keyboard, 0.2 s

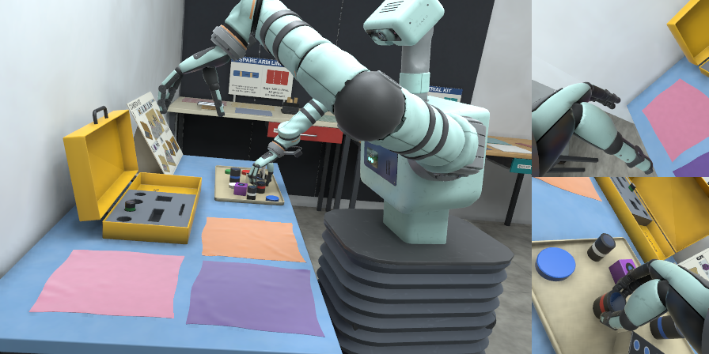R 31 451 1486, 0 100 0, -89 0 -46, 30, tips 13 16 105, 18 60 106, 3 59 106. L -118 116 793, 0 100 0, 99 0 17, 81, tips 13 10 103, 18 -89 104, 3 -90 105. Base. Camera 488, 3 28 96, 99 -11 0

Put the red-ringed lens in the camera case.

R> x16 thumb 0 -3 -1 index 0 -4 -1 middle 0 2 -1
